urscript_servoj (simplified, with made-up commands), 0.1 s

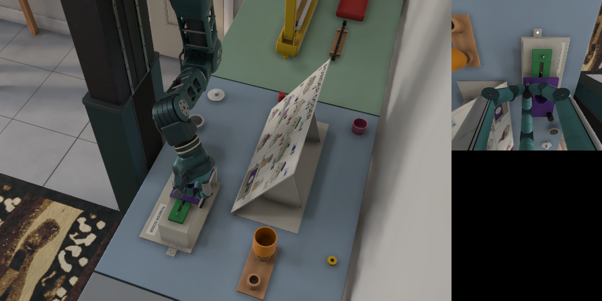R joints 84 -24 132 32 -84 129, 157 -187 154, 0 0 -100, -87 49 0, 10, tips 0 -13 151, 11 7 151, -12 7 152. Torso joints 786. Base. Camera 452 -787 1159, -21 58 -78, 94 34 0
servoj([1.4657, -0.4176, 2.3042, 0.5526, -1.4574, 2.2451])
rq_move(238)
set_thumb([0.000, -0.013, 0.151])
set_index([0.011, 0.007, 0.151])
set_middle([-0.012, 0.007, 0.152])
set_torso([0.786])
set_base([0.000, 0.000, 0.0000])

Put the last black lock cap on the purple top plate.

rq_move(255)
set_thumb([0.000, -0.003, 0.146])
set_index([-0.004, -0.001, 0.142])
set_middle([0.003, -0.002, 0.143])
set_base([0.000, 0.000, -0.0001])
